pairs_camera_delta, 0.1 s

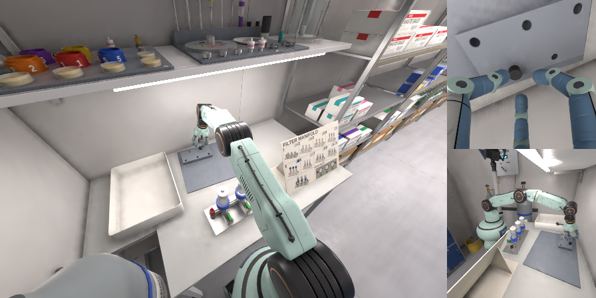R -153 -35 953, -22 64 73, -89 -43 11, 34, tips 0 -25 146, 21 13 146, -22 12 147. Base. Camera 724, 0 -72 -69

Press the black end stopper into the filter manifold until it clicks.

position x=+0 y=-1 z=+16 rotation rx=+0.5 ry=+0.0 rz=+0.3 grip=+1 thumb thumb_x=+0 thumb_y=+0 thumb_z=-1 index index_x=+0 index_y=+0 index_z=+0 middle middle_x=+0 middle_y=-1 middle_z=-1 | base forward=+0 left=+0 turn_left=+0.0
